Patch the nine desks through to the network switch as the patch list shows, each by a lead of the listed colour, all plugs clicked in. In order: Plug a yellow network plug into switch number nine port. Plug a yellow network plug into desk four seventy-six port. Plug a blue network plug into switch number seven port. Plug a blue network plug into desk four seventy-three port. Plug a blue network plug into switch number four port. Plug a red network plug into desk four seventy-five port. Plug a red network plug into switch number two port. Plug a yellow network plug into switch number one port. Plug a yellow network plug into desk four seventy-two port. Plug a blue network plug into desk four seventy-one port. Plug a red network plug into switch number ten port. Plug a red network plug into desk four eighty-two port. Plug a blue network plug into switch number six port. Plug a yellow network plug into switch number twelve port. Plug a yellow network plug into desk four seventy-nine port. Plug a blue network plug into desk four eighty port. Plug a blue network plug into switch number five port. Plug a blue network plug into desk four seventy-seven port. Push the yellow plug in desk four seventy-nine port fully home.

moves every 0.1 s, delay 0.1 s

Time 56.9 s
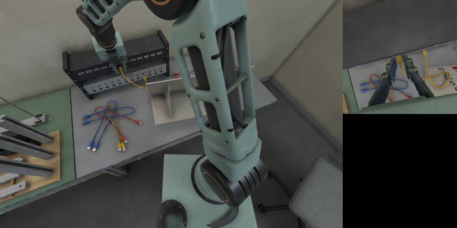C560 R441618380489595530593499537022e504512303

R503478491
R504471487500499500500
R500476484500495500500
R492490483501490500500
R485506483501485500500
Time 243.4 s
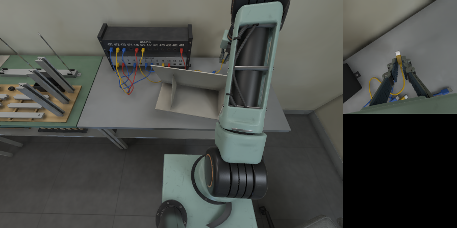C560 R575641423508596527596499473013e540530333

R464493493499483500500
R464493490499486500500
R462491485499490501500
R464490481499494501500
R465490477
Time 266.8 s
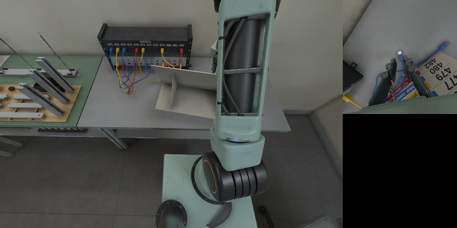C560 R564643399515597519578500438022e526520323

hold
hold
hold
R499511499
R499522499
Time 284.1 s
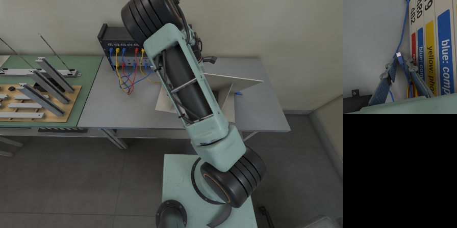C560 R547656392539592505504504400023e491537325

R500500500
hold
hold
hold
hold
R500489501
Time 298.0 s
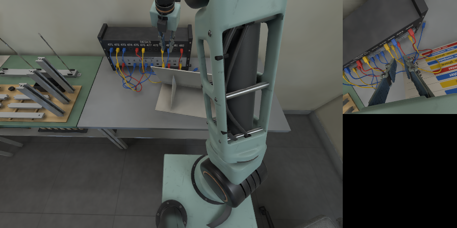C560 R498604400500597524596507472023e512508301

R554504504499509504500
R553506504499509504500
R552510506499509503500
R549517509500510503500
R539525513501510504500
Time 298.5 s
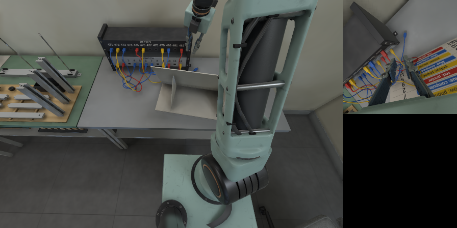C560 R527608403497597523589513456023e522508304

R528531515502510503500e503513523
R518537518502510502500
R511540519503510501500
R508542520504510501500
R505540519504509501500
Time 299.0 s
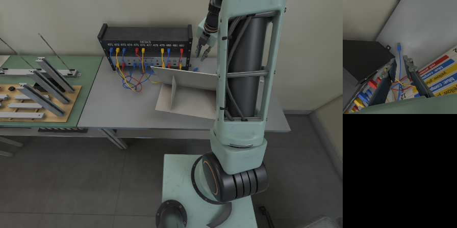C560 R539628412496596527578520440023e524515317

R504537518503508501500
R503532516503507501500
R502522511502505500500
R501511506502502500500
R500504503
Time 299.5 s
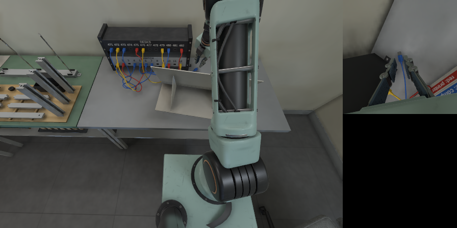C560 R542644420499595531569523432023e524526329

hold
R499500500500500500500
hold
R499502499499500500500
R497508498497500500500
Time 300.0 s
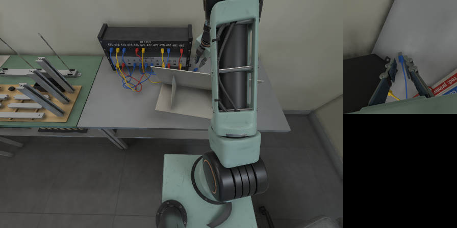C560 R541645420498595532569524432023e525526329

R495513498495500500500
R494515499496500500500
R496515501498500500500
R497515502
R498514502
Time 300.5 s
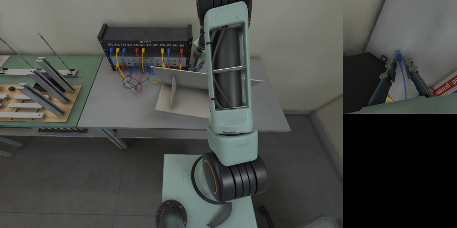C560 R539652420499597526569520431023e523531333

R498512502
R499509501
hold
hold
R499501500500500500477
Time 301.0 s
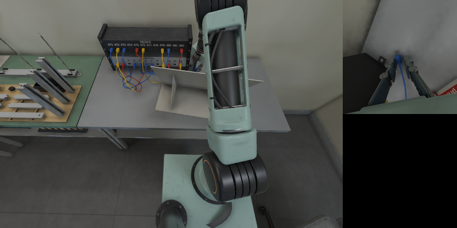C560 R539656420498597526569520430023e523534336

hold
hold
hold
hold
hold
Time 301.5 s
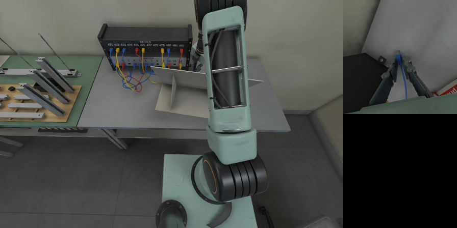C560 R538657420499597526569520430016e523534336

R511499493500504500500
R521498485500507500500
R525498481500508500500
R523500482499507500500
R515501490500505500500
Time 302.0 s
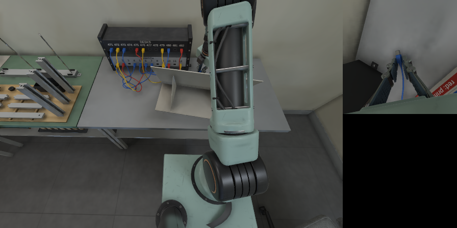C560 R547656414501597526562520424016e525531334

R506501496500502500510
R500500499499500500508
hold
R500500501500500499500
R499501500499500499500
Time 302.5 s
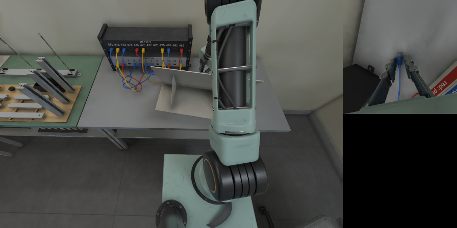C560 R549656412501597525560520422024e526530333

R498500501494500495500
R498500503488500491500
R497500503485500488500
R498499502485500488500
R499499502491500492500
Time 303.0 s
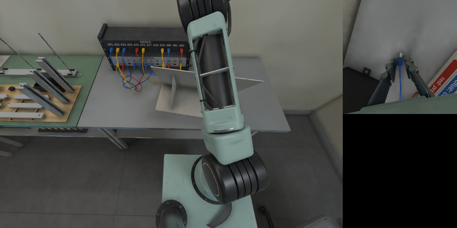C560 R548656413515599508561497421024e516538337

R500500501
hold
hold
hold
hold
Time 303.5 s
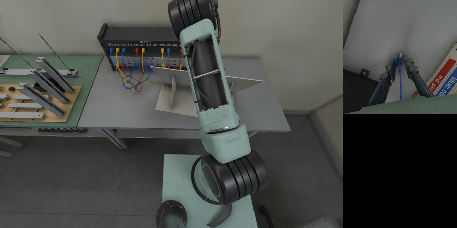C560 R548656413520598503561490421024e512543339

hold
R498501499499506502500
R497502499499512503500
R498502499499512502500
R498502499499510502500
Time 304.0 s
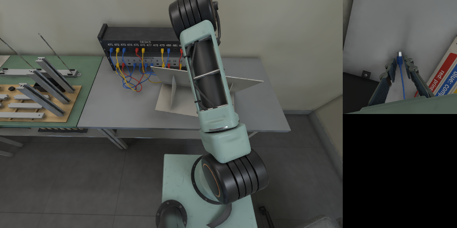C560 R547656413517598499552490415024e512544340

R499501500500506502500
hold
hold
hold
R500500500500500500476
hold
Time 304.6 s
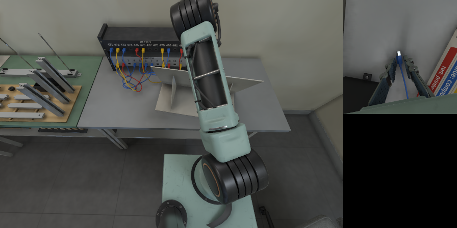C560 R547657413515599498546491411024e513545341

hold
hold
hold
hold
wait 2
R500500500500500500510
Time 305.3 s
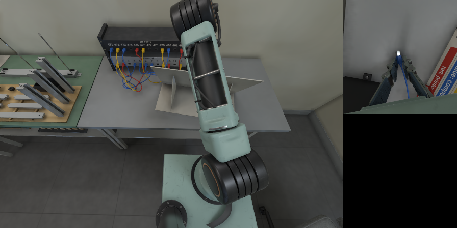C560 R547657413515599498546491411016e513545341

R500500500500500500507
hold
hold
R500500499
R501500497
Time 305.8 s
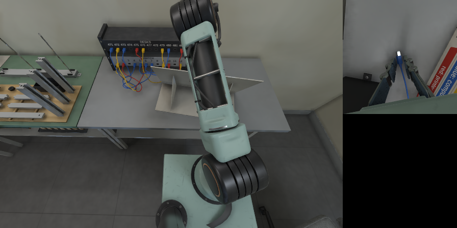C560 R547657413515599498546491411023e513545341

R502500497
R502498497
R501497497
R501497497
R502498496
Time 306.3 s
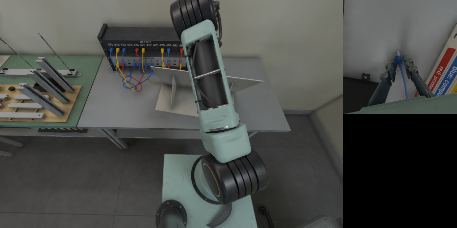C560 R548656411515599498546491411023e513544340

R503498496
R502498496
R501499497
R501499498
R501500499
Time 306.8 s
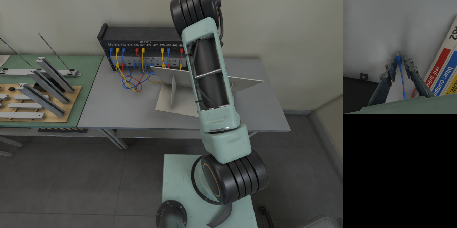C560 R549655409515599498546491411023e513542339

hold
hold
hold
hold
R501500498500501500500
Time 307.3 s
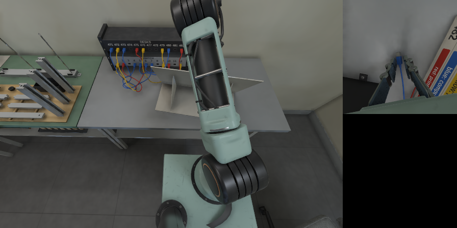C560 R549655409515599498546491411023e513542339

R502500496500503500500
R502501495500504500500
R502502496500503500500
R502502496500503500500
R502502497
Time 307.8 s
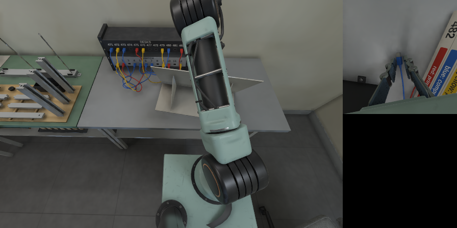C560 R550656407515599497542491409023e513541338

R501502498500501500500
hold
hold
hold
R497500498500504500500
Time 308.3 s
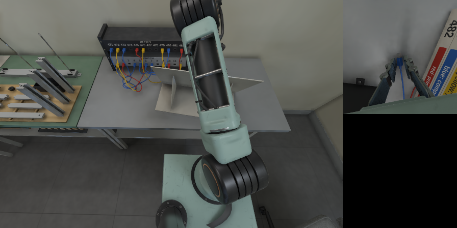C560 R550656406515599497539491409023e513541338

R495500497500507500500
R496500498500505500500
hold
hold
R501500500500500500477
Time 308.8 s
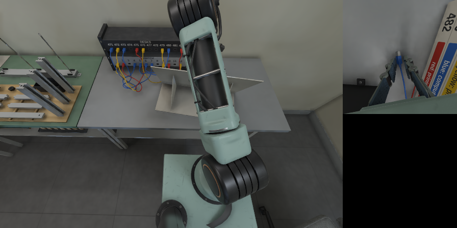C560 R549656406515599496533491406023e512541338

hold
hold
hold
hold
hold
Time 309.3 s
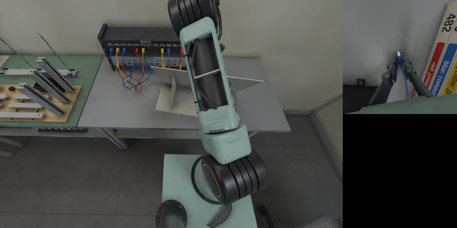C560 R549656406515599496533491406016e512541338

R500491499502498500500
R499481499504495501500e499482487
R497473496506491502500e501473481
R495472495507489503500
R491470493509487504500
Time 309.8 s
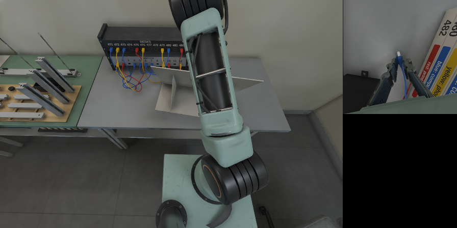C560 R548648404513599505542499409016e512534333

R489471491510486504500
R488471490510486505500
R487472490509486506500
R486473491508486506500
R485475491508485506500
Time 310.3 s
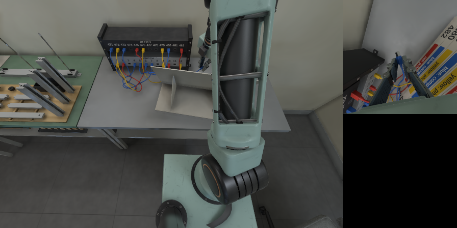C560 R542632400500597525564519425016e520515315

R483476492508486507500
R481478492508486508500
R480480493507486508500
R478481493506487508500
R477482493506487509500
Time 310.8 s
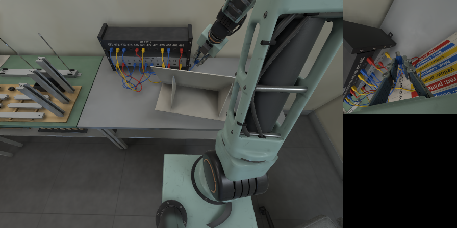C560 R532620395479591537577538449016e531505301

R477483494505487509500
R476485495505487510500
R473488497505488510500
R472491499504490509500
R472494500503491508500
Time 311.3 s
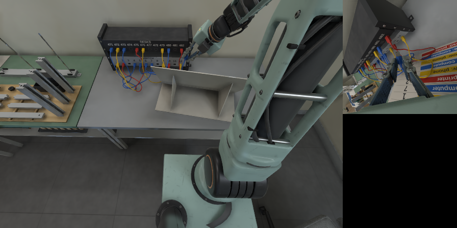C560 R518612393456581538578556472016e536503296

R472497502503492508500
R471499503502493508500
R471500503502493508500
R471500503502493508500
R471501504502494508500
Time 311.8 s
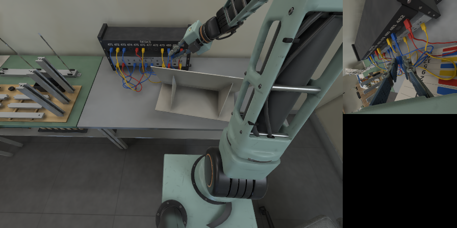C560 R502610394439572534572568486016e537505301

R470502505501494508500
R471504507501494507500e496510519
R473505509501495506500
R475508511500496505500
R477509513500496504500
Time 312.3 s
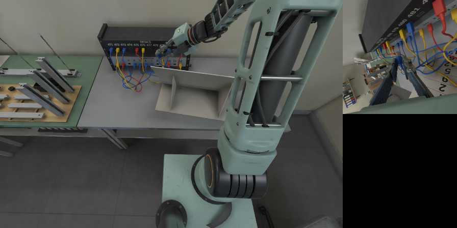C560 R487612398427563528564577494016e536510311

R477510514500496504500
R479511515500497504500
R482512516500498503500
R486511516500498502500
R493509514
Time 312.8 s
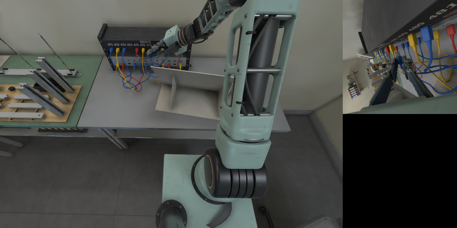C560 R475618406422559522560580498016e534519323

R497507511
R499503506
hold
hold
R500500500501500500500
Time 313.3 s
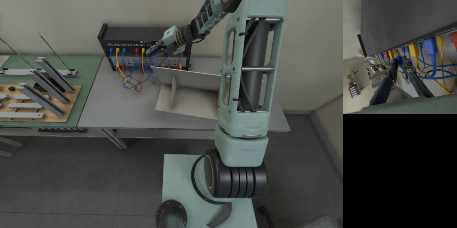C560 R474621410422558522559581498016e534524328

hold
hold
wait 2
R500499502500500502500
R500499505500500503500
R500499506500500503500
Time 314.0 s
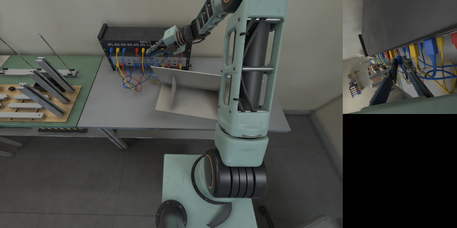C560 R474620411421557522558582499016e534524328

R500500505500500502500
R500500505
R500500505
R500500506
R499500507
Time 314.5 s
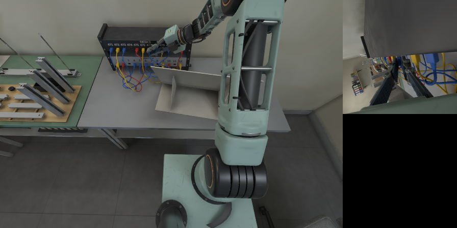C560 R474620413419555522556583499011e535526330

R500500509
R500500511501502500500
R500500513
R500500516501503500500
R500502502500500500500
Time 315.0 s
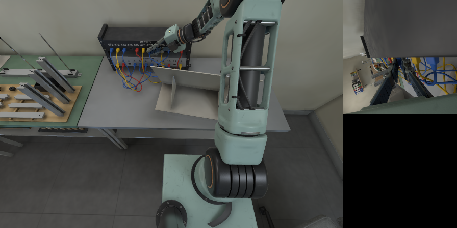C560 R474620414419555520556583499011e535527332

hold
hold
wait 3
R500501501
R500498493
R501494484
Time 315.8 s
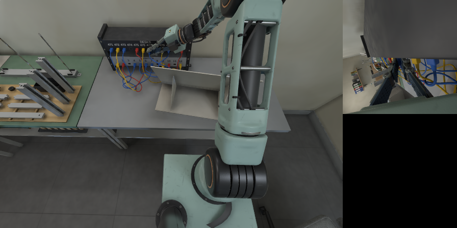C560 R474620413419555520556583500011e535527331

R508489478500502498500
R516487476500504496500
R524485476500505495500
R530485477500506493500
R534487481499506492500
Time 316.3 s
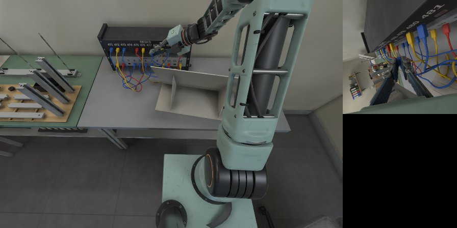C560 R481615402423558526560580497011e537516318

R537491485499507491500
R539495490498508490500
R539498494497509489500
R540500496496509488500
R539501497496509488500
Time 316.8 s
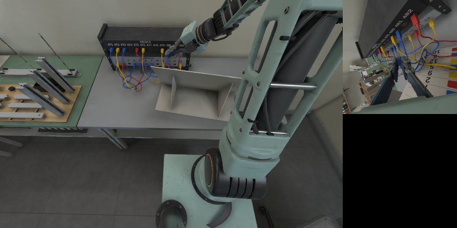C560 R501610395439571535571569485011e537506302

R540502499495510489500
R538504500495511489500
R536508503494513489500
R533511505493514489500
R530514507493515490500
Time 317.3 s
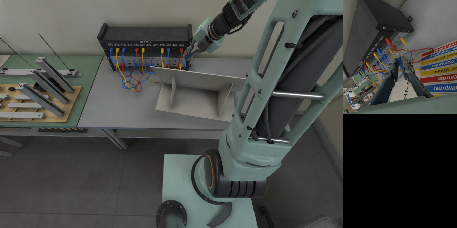C560 R522612394462585537578551464011e535503297

R528517508493516491500
R527518509492516491500
R527519510492516491500
R525520509492516493500
R522522509492515495500
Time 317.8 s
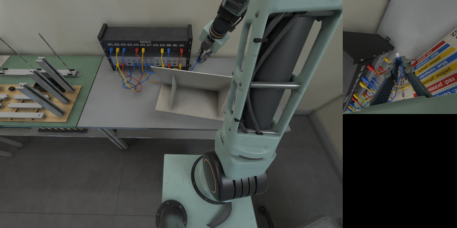C560 R538621399488594531571530436011e529507305

R519524509493514496500
R517525509493513496500
R516525509494513497500e486523528
R514524508495512497500
R510518506496509498500
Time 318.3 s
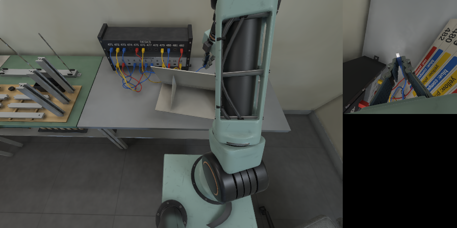C560 R548634404502598519552515416011e523518321

R506511504498505499500
R503505502
R501502500500501500500
hold
hold
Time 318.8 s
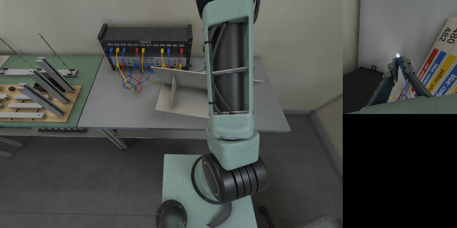C560 R552640406505599514544510411011e521524326

R501505500502501503500
R503511500505503507500
R505515499507504510500
R505516499508504511500
R504517499509504510500
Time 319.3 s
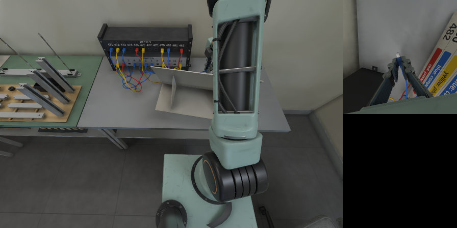C560 R553644405497598520539519410011e527523327

R505517499509503510500
R504516499508502508500
R503514499505502505500
R501512499503501503500
R501510500
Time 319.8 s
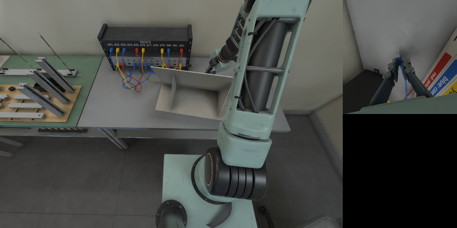C560 R554653405484593534530537412011e543523327

R501506500
R500502500500500500510
hold
hold
hold
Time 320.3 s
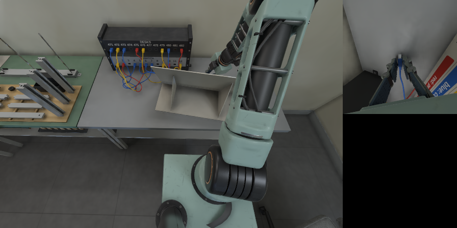C560 R555656405482592535530539413021e546524327

R499500500499500499510
R498500502493501495500
R497500503487502491500
R496500503485502489500
R499499502486501489500
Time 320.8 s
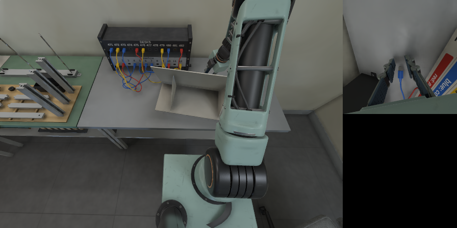C560 R554656405489596526530528409031e536527331

R500499502491500493500
hold
hold
hold
hold
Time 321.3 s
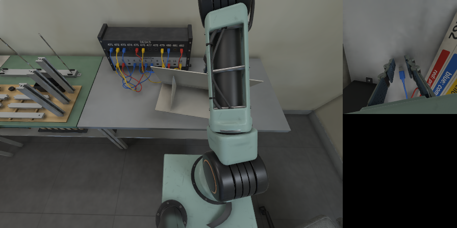C560 R554656406499599512532512406031e525532335

hold
hold
hold
hold
R489499499495497503500
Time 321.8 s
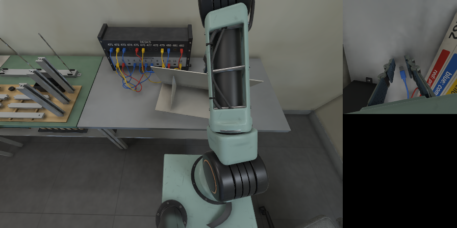C560 R554656406499599513532512406031e525532334

R479498498491494506500
R479498496490493506500
R482497494491493506500
R486498494493495505500
R491499496495497503500
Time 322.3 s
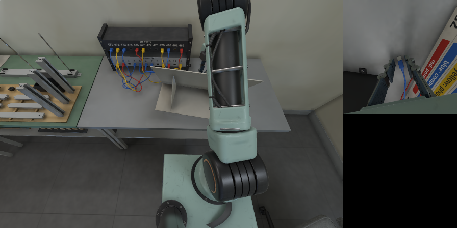C560 R545654404490600498540502409031e525536337

R495500498
R498500499499500501500
hold
R500500501500500500469
hold
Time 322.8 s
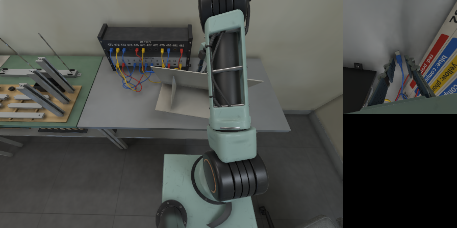C560 R543654403487599493543499410031e526537338

R500500500
hold
hold
hold
hold
